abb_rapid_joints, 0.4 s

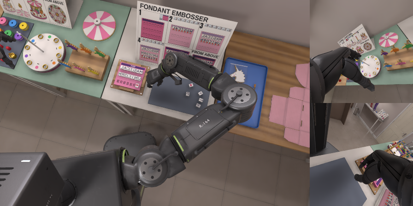R joints 95 70 -122 105 126 -54 -80, 392 -269 76, -9 -1 -100, -8 100 0, 12, tips 13 22 104, 13 57 105, 5 37 60, -8 34 54, -18 33 49. L joints 132 54 -115 116 84 -70 62, 511 204 350, 0 0 -100, -100 0 0, 81, tips 13 10 103, 18 -89 104, 3 -90 105, -11 -90 102, -24 -88 86. Torso joints 780. Base. Camera 140 -239 909, 20 -2 -98, -17 -99 -1
T_ROB_R: MoveAbsJ [95.0,70.2,-122.0,105.3,126.4,-54.1,-79.7], vmax, fine, tool0;
T_ROB_R: g_MoveTo 12.0;
T_ROB_R: Set_thumb [12.5,22.3,104.0];
T_ROB_R: Set_index [12.8,56.9,104.9];
T_ROB_R: Set_middle [5.3,36.9,59.6];
T_ROB_R: Set_ring [-8.1,33.9,53.8];
T_ROB_R: Set_little [-17.6,32.8,49.0];
T_ROB_L: MoveAbsJ [132.2,54.4,-114.7,115.8,83.6,-70.3,61.9], vmax, fine, tool0;
T_ROB_L: g_MoveTo 80.6;
T_ROB_L: Set_thumb [12.6,10.3,103.3];
T_ROB_L: Set_index [17.8,-89.0,104.3];
T_ROB_L: Set_middle [3.3,-89.5,105.2];
T_ROB_L: Set_ring [-10.6,-90.1,102.1];
T_ROB_L: Set_little [-23.7,-87.9,85.7];
Set_torso [780.1];
Set_base [0.0,0.0,0.0];

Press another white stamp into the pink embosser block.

T_ROB_R: MoveAbsJ [95.6,90.5,-122.5,114.0,114.4,-40.0,-47.4], vmax, fine, tool0;
T_ROB_R: g_MoveTo 12.3;
T_ROB_R: Set_thumb [12.7,22.5,104.0];
T_ROB_R: Set_index [12.7,56.2,104.8];
T_ROB_R: Set_middle [5.1,36.8,61.8];
T_ROB_R: Set_ring [-8.2,33.9,55.2];
T_ROB_R: Set_little [-17.3,32.9,49.1];
T_ROB_L: MoveAbsJ [132.1,54.3,-114.7,115.7,83.6,-70.3,61.9], vmax, fine, tool0;
Set_base [0.1,0.1,0.0];
